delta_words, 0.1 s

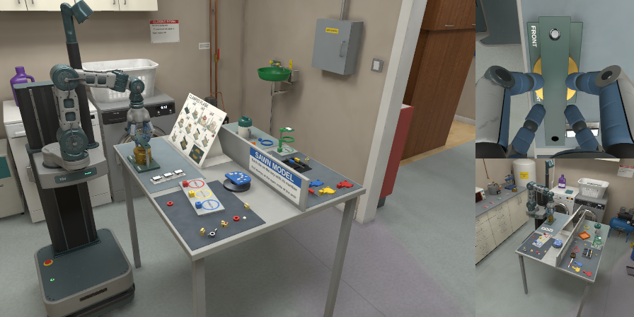R -456 648 1533, 0 100 1, 97 1 -22, 45, tips 0 -32 157, 32 0 157, 0 32 157, -31 0 157. Base. Camera 1667, 1 44 90, 100 -3 0

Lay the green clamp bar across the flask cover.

R down 6 close 15t500512496i478497491m503480491r519497492 B500500500
